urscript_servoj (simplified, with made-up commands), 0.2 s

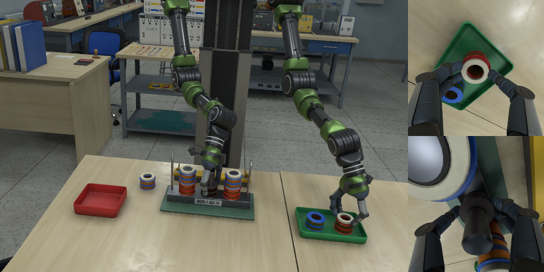R joints -28 21 70 -31 -64 -128, 600 -5 828, -1 -1 -100, -95 31 1, 51, tips 0 -34 145, 12 34 146, -12 34 147. L joints 17 31 52 -16 -45 -155, 674 429 814, 0 0 -100, 82 57 0, 42, tips 0 29 145, 12 -30 146, -12 -30 146. Torso joints 681. Base. Camera 1636 35 1491, -91 -6 -42, -9 99 5
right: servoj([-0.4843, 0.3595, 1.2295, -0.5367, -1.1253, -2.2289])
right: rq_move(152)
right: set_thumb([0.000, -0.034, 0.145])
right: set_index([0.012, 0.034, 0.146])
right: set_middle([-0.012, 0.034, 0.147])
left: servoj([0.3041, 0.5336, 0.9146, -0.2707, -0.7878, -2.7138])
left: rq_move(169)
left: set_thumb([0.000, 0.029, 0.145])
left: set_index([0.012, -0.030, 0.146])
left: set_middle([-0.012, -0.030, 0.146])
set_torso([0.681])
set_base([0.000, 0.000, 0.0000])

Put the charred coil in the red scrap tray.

right: servoj([-0.4849, 0.3566, 1.3691, -0.5099, -1.2427, -2.3010])
right: rq_move(182)
right: set_thumb([0.000, -0.023, 0.143])
right: set_index([0.012, 0.026, 0.145])
right: set_middle([-0.012, 0.025, 0.145])
left: servoj([0.3052, 0.5336, 0.9115, -0.2706, -0.7834, -2.7135])
left: rq_move(200)
left: set_thumb([0.000, 0.021, 0.143])
left: set_index([0.012, -0.022, 0.145])
left: set_middle([-0.012, -0.022, 0.145])
set_base([0.000, 0.000, 0.0001])
